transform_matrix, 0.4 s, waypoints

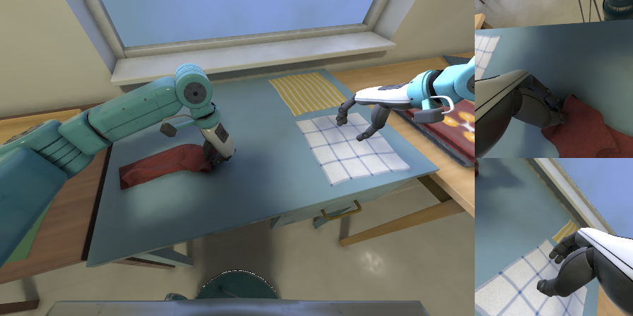R 517 -295 904, 0 0 -100, 91 42 0, 46, tips 15 17 124, 21 77 125, 4 78 125. L 487 73 807, 13 38 -92, 29 87 40, 3, tips 15 -33 126, 22 -52 126, 3 -51 127. Base. Head 0 54. Camera 204 0 1209, 58 0 -81, 0 -100 0
right matrix: -0.419 0.908 -0.003 0.517 0.908 0.419 -0.004 -0.295 -0.003 -0.004 -1.000 0.904; gripper: 0.046; thumb: 0.015 0.017 0.124; index: 0.021 0.077 0.125; middle: 0.004 0.078 0.125
left matrix: -0.950 0.286 0.125 0.487 0.312 0.872 0.376 0.073 -0.002 0.396 -0.918 0.807; gripper: 0.003; thumb: 0.015 -0.033 0.126; index: 0.022 -0.052 0.126; middle: 0.003 -0.051 0.127
base: 0.000 0.000 0.000
head: -0.001 0.949

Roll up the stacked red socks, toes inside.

right matrix: -0.421 0.907 -0.003 0.516 0.907 0.421 -0.007 -0.294 -0.005 -0.005 -1.000 0.904; thumb: 0.015 0.016 0.124
left matrix: -0.955 0.291 0.061 0.489 0.298 0.934 0.196 0.079 0.000 0.205 -0.979 0.821; gripper: 0.000; thumb: 0.019 -0.074 0.109; index: 0.019 -0.030 0.115; middle: 0.005 -0.038 0.120
base: 0.000 0.000 -0.001
head: 0.001 0.948
